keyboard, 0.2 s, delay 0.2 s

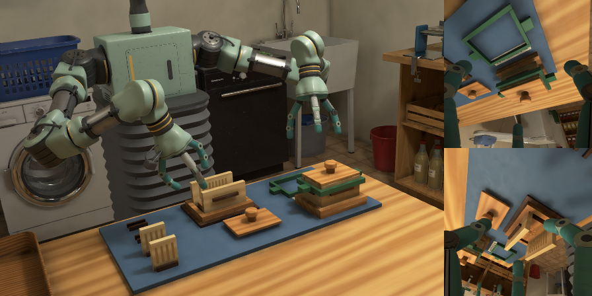R -106 473 1082, 38 91 14, -44 5 89, 83, tips 0 -50 147, 42 25 147, -43 25 147. L 226 446 1282, 1 91 -41, 89 17 41, 140, tips 0 78 147, 67 -39 147, -68 -39 147. Base. Camera 622, -3 35 94, 100 8 0

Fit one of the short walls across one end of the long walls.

R> a37 f10 s35 j1 L> x1
